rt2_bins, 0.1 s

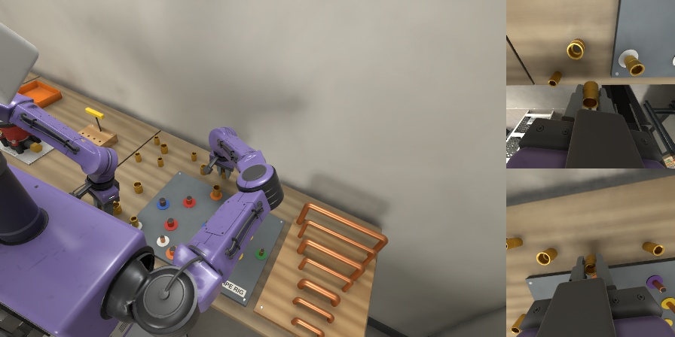R 626 -79 922, 18 0 -98, 0 -100 0, 21. L 270 164 943, -19 5 -98, -25 -97 0, 28. Base. Camera -39 -369 1741, 66 18 -73, 40 -91 14

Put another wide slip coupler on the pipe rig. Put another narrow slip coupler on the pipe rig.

0 116 115 129 128 128 128 255 135 115 129 128 129 133 255 128 128 128
